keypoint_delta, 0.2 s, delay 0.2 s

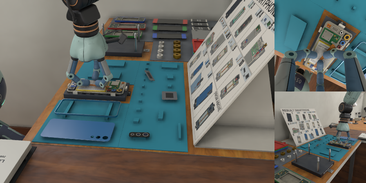R -119 377 746, 2 99 13, -15 14 -98, 18, tips 0 -17 132, 15 8 132, -15 9 132. Base. Camera 399, 0 47 88, 100 0 0

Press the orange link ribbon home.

R501500500496499505500501495t500500500i500500500m500500500 B500500500
